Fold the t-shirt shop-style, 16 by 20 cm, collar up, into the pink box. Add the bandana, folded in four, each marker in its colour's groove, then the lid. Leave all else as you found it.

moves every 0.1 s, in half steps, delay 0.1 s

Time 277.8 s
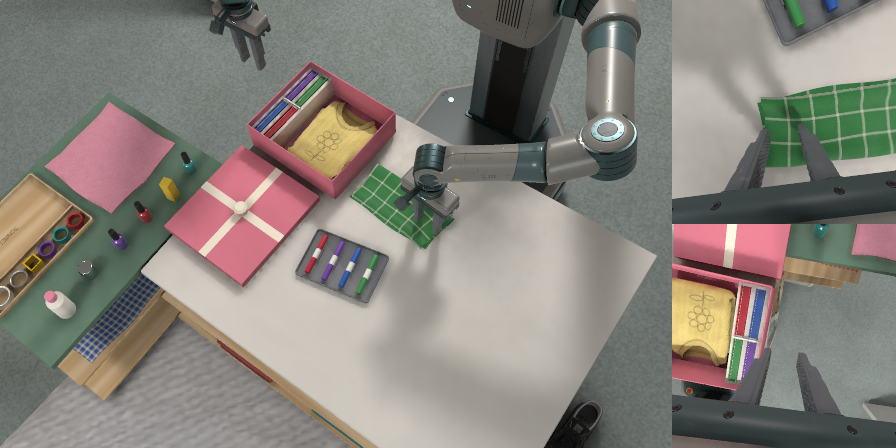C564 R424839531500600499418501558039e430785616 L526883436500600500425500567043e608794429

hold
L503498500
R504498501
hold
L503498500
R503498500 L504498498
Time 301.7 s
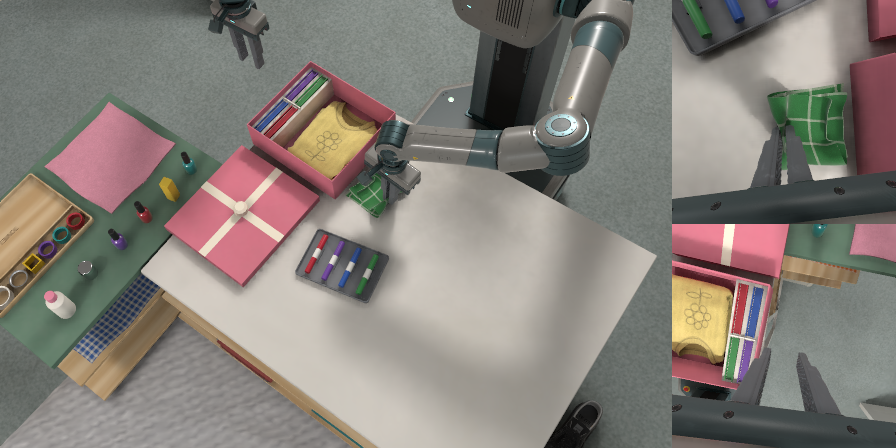C564 R424839532500600500418500557039e430785616 L505884456496600504425494566008e589797435

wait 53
L504494501
L504484501
L506472500
L504464498499500502495
L504458498
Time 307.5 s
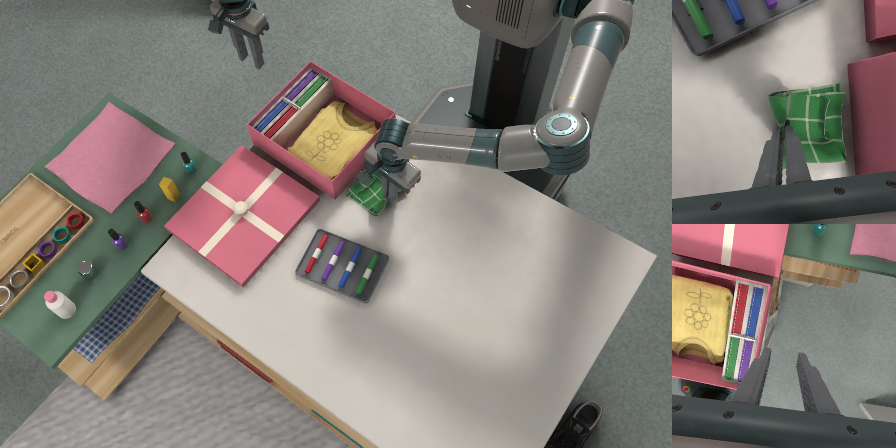C564 R424839532500600500418500557039e430785616 L505882456496600504425494566005e589795435

L504454498
L504452498e506472502
L504448498
L503442500
L504438501500500497500
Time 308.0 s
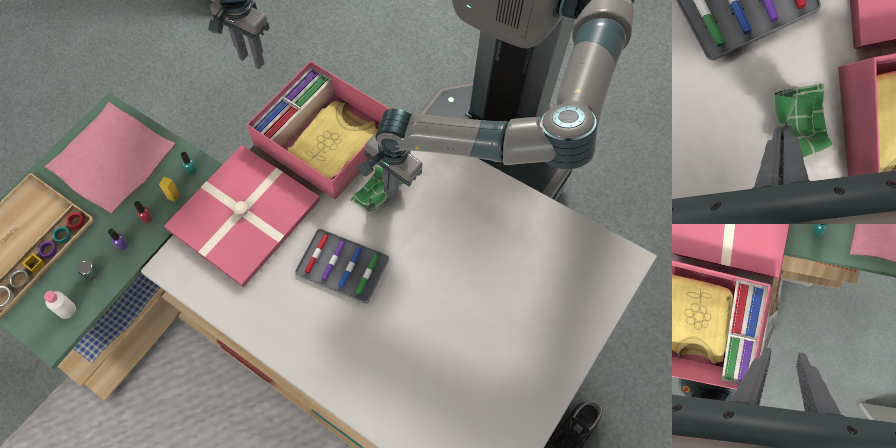C564 R424839532500600500418500557039e430785616 L505872456495600503425494566002e591789435

L502434501500498497500
L502430501498498496500
L500426503497498497500
L500424503497498497500e490454518
L499424504497498497500
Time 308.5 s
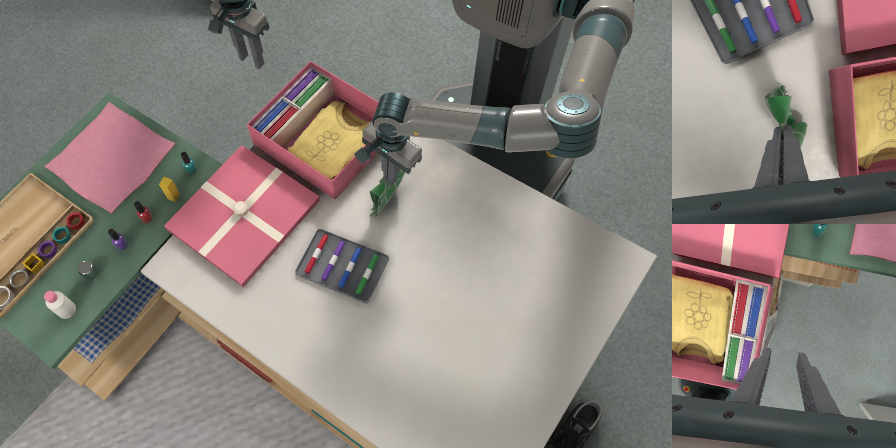C564 R424839532500600500418500557039e430785616 L505858456497600502424496565002e590781437

L499426504495498496500
L498432506
L496440507497498497500
L488448514
L477452523
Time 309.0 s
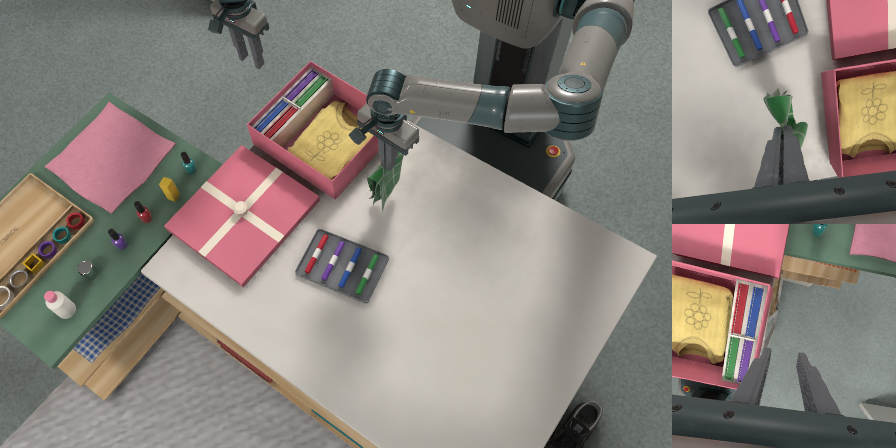C564 R424839532500600500418500557039e430785616 L504844457499600500423499564002e588773441

L464454535
L454456547
L447462555e434480546
L440468559e431480551
L440476559
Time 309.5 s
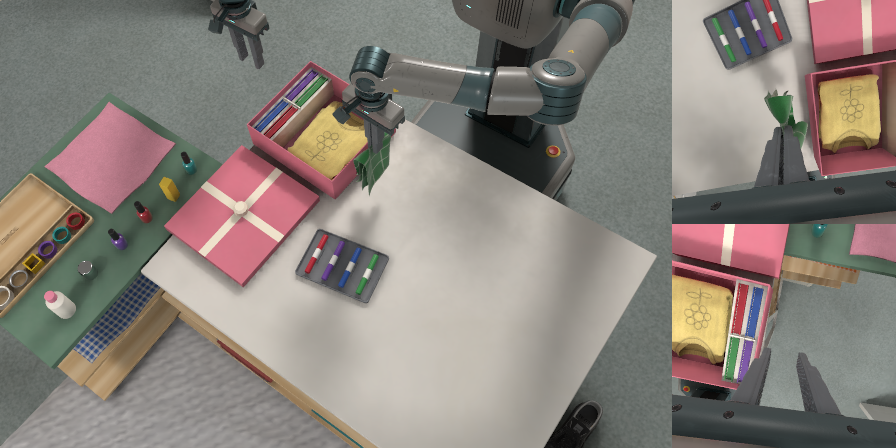C564 R424839532500600500418500557039e430785616 L495836465500600500423500564002e577769449

L442484558
L443490556
L444496555
L444498555
L444500555
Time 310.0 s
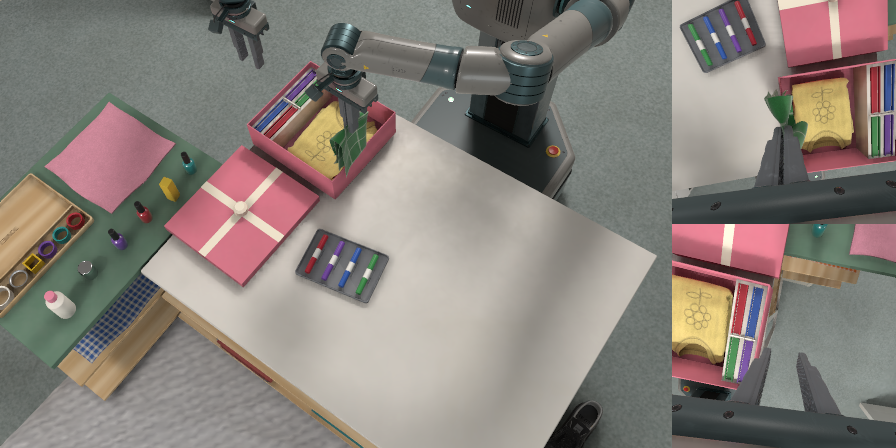C564 R424839532500600500418500557039e430785615 L482833476500600500423500564002e564768459

L444500555
L445502553e437510559
L448502550e442508561
L452502549
L457502543
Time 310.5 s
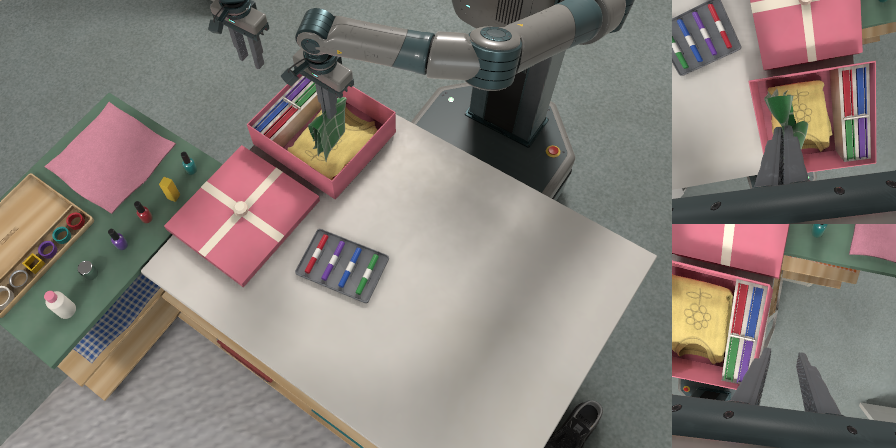C564 R424839532500600500418500557039e430785615 L470834487500600500423500564002e552770470

L463502539
L468504533
L475506529
L479514524
L484522521
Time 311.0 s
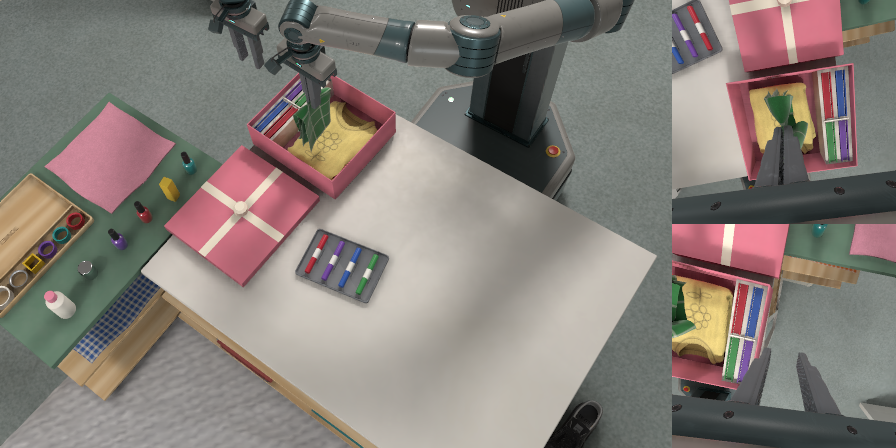C564 R424839532500600500418500557039e430785615 L462835494500600500423500564002e545772478

L487530518
L490534515
L492536512
L495532509
L498522506
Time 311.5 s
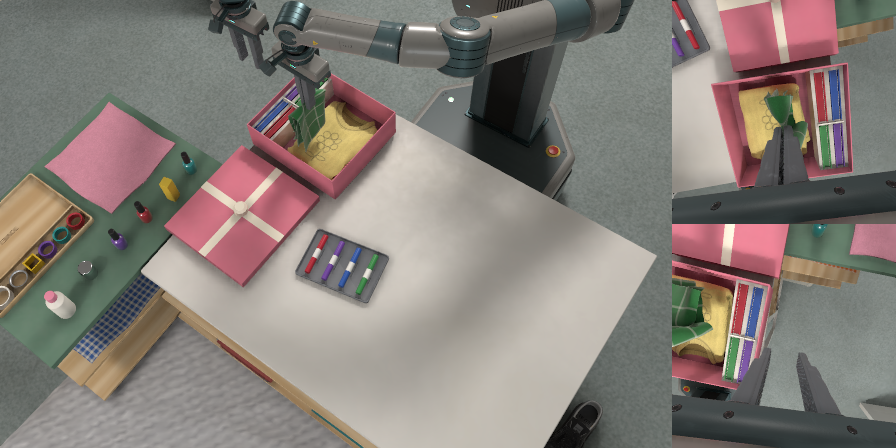C564 R424839532500600500418500557039e430785615 L459842498500600500423500564002e542777480

hold
L503502503
hold
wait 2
L498500506
L491504513
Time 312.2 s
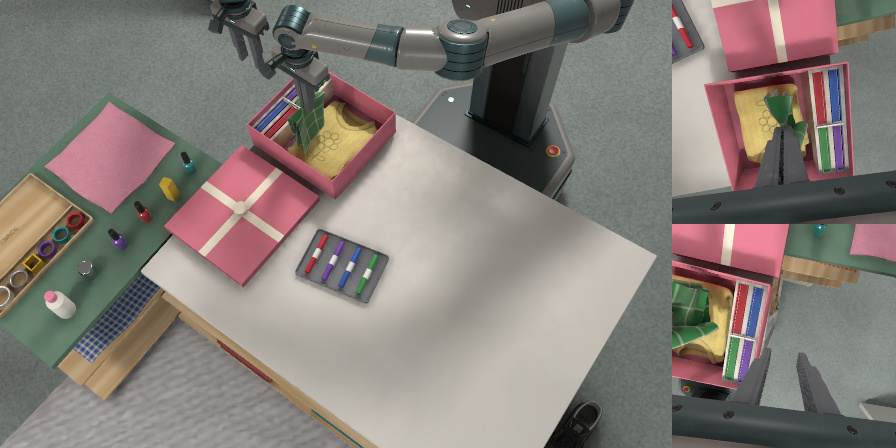C564 R424839532500600500418500557039e430785615 L458844498499600500423500564002e542778480

L484508518e478508534
L483512520e474512536
L484514518
L487518515
L494524510
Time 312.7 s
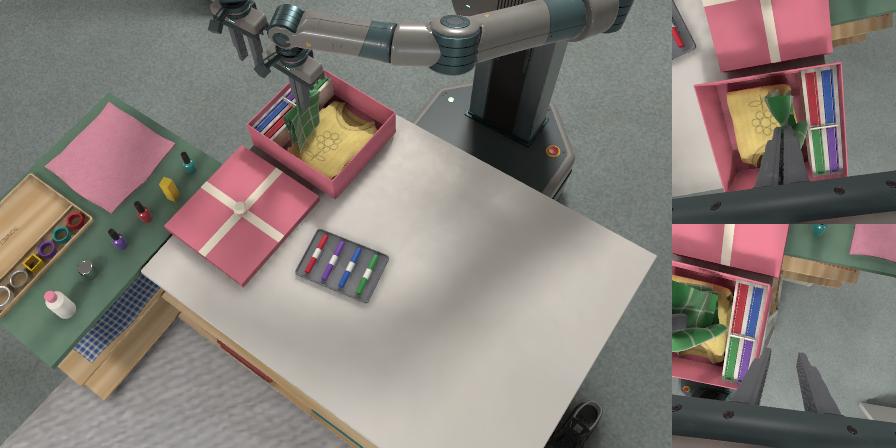C564 R424839532500600500418500557039e430785615 L454847502500600500423500564002e538780485

L500530503502500504500
L508532497505500507500
L516532490506500508500
L523528483509500508500
L530524478509500508500
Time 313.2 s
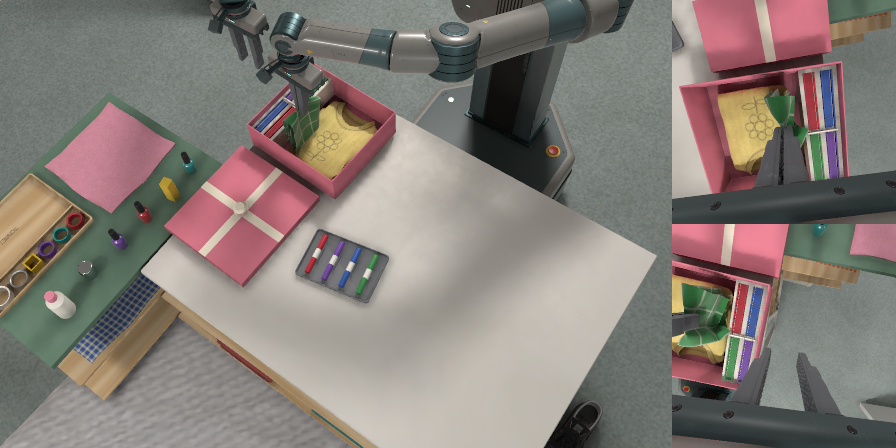C564 R424839532500600500418500557039e430785615 L455853502496600502423496564002e541783478

L532522475509500508500
L535522475508500509500
L534524476506500508500e537514445
L534526476506500508500e536512449
L531526477508500507500
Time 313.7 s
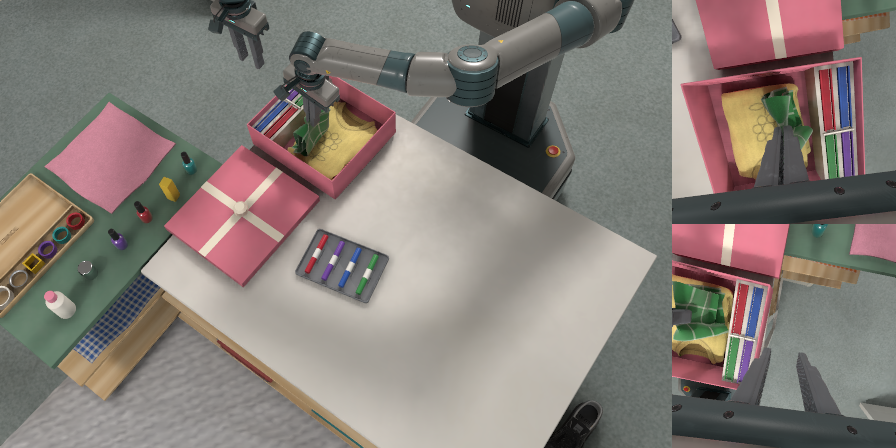C564 R424839532500600500418500557039e430785615 L461859496490599507424488564002e550785466

L531528477508500507500
L531528477508500507500
L530530478506500508500
L528528480506500508500
L526528480506500508500
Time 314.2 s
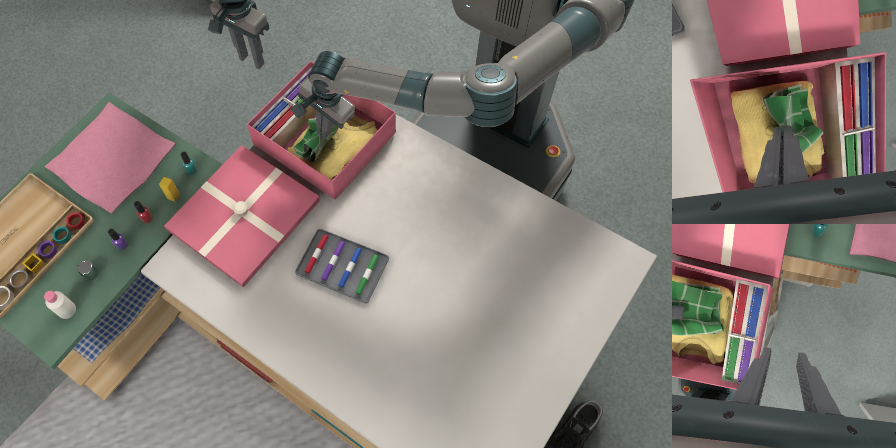C564 R424839532500600500418500557039e430785615 L467865492485598512425481563002e558789456

L524526481508500507500
L523526483506500505500
L523524483506500505500
L523522486
L522522487503500503500
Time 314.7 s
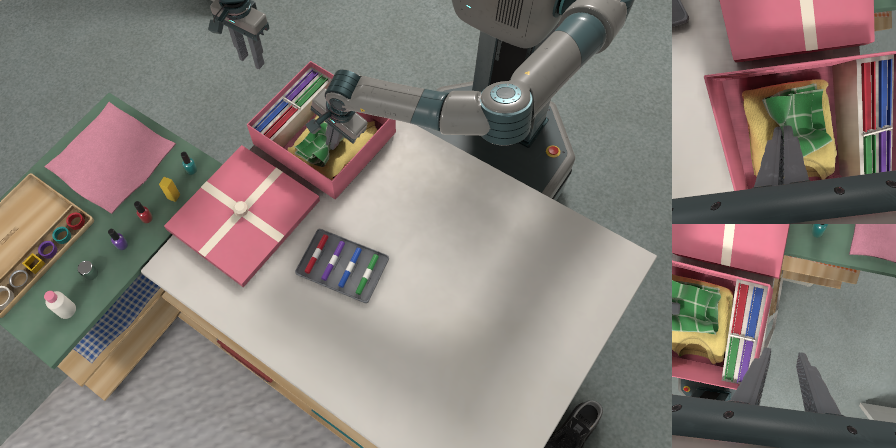C564 R424839532500600500418500557039e430785615 L471871488481597516426475562002e565794449

L519520487502500504500e516512485
L516516488
L515512489
L511506494502500501500
hold
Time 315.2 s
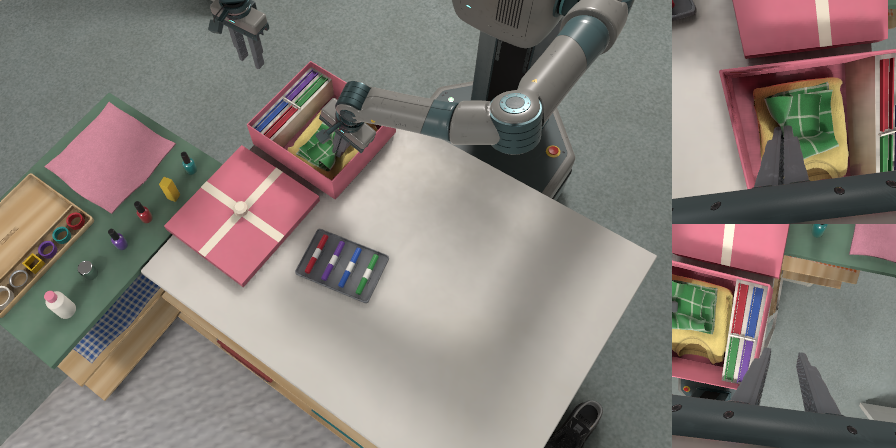C564 R424839532500600500418500557039e430785616 L474875485479596517426473562002e568795446

L503500500
hold
hold
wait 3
L503496500498500499510
L503496500497500497511
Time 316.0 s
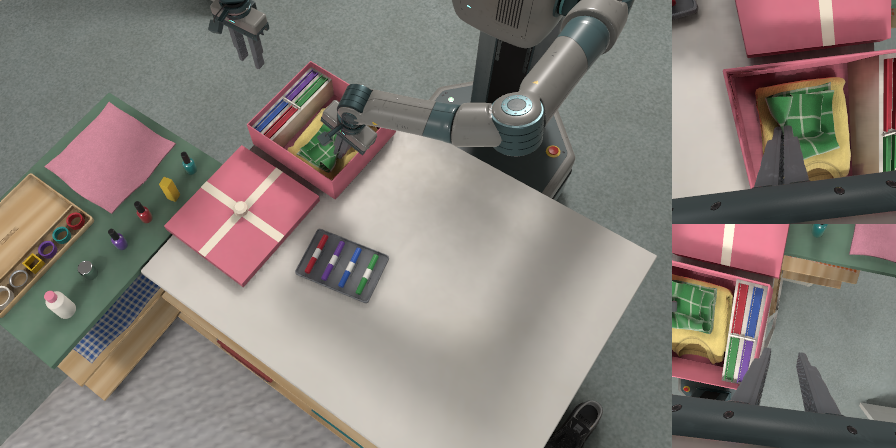C564 R424839532500600500418500557039e430785615 L475875485479596517426473562002e568795446

L504498498491500489500
L507500498483500483500
L510504495479500476500
L514506491477500475500
L519506487477500475500
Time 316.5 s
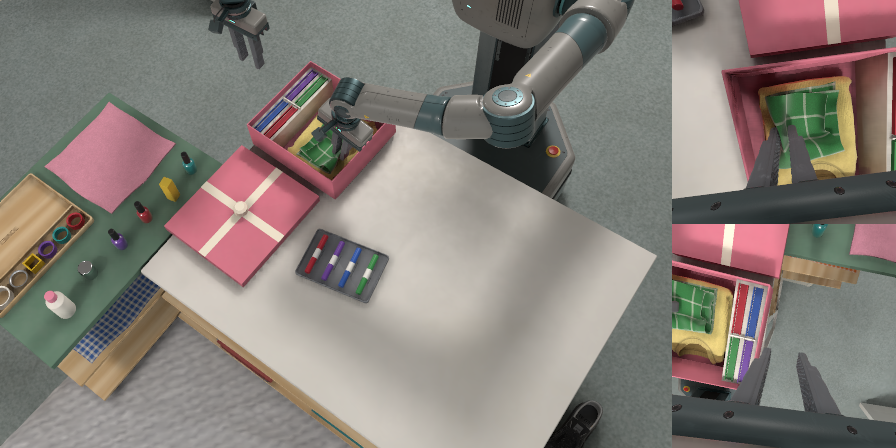C564 R424839532500600500418500557039e430785616 L475876484489599509424486563013e561792453

L522506484479500476500
L522504484483500480500
L519500487488500487500
L512484492
L504462498497500497511e494476513
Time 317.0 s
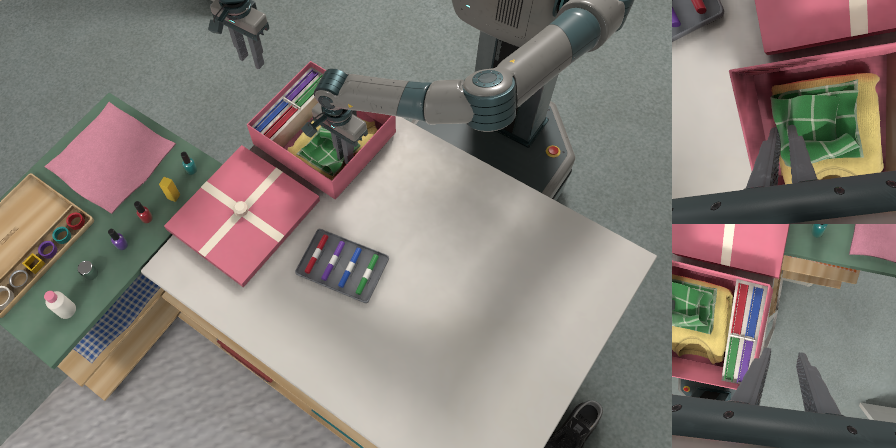C564 R424839532500600500418500557039e430785615 L479877482504600497423505564013e555790458

L493434508502500501500
L487414515503500505515
L477410523506500508500
L475418526506500508500
L480444520
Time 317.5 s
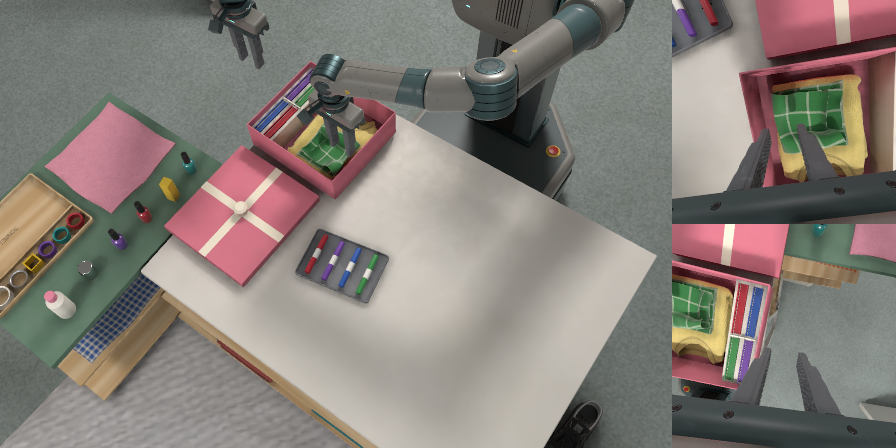C564 R424839532500600500418500557039e430785615 L476863484502600498423503564040e556782460

L489470512503500503500
hold
hold
hold
L502498501500506500500
